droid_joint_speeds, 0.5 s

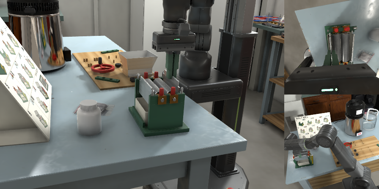R joints -58 39 67 0 74 -26, 412 448 975, 0 0 -100, 99 -10 0, 3. Torso joints 398. Base. Camera 823 1241 1256, -35 -86 -36, -93 37 3

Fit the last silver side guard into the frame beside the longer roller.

[0.00, 0.02, 0.03, 0.00, -0.05, 0.00, 1.00, 0.000, 0.000, 0.000, 0.000]
